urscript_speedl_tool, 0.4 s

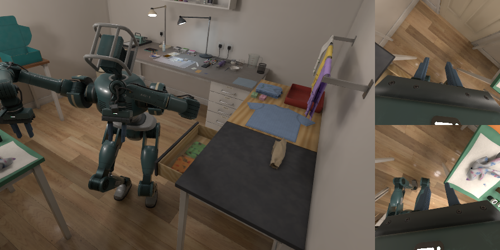R -670 615 758, 1 100 -1, -98 0 -18, 36. L -255 570 705, -3 90 -43, -100 1 8, 41. Base. Camera 1592, 4 57 82, 100 -6 0

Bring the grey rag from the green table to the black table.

speedl(in_tool([0.000, 0.000, 0.000, 0.00, 0.00, 0.00]), a=5) # right
rq_move(173) # right
speedl(in_tool([0.000, 0.000, 0.000, 0.00, 0.00, 0.00]), a=5) # left
rq_move(160) # left
set_base([0.027, -0.031, -0.644])
